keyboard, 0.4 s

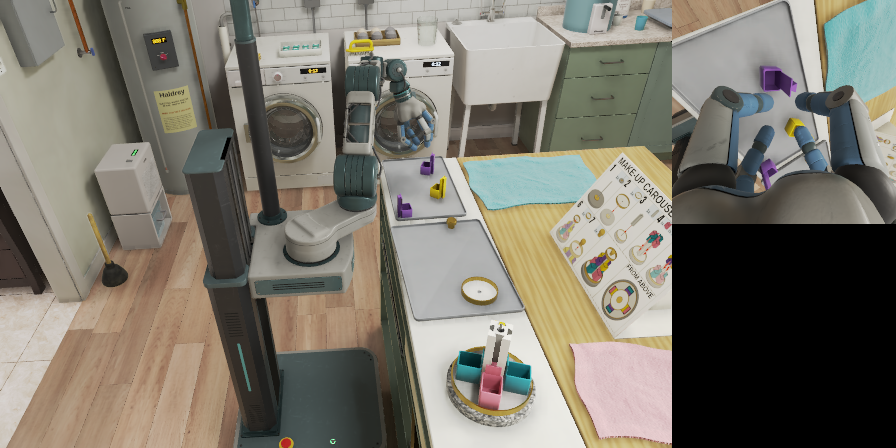R 246 827 1601, 36 92 -15, 41 -30 -86, 44, tips 0 -30 158, 32 0 158, 0 33 158, -32 0 158. Base. Camera 961, -3 59 81, 100 5 0

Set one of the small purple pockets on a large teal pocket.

> f27 x15 thumb 0 3 -1 index -3 0 -1 middle 0 -3 -1 ring 3 0 -1
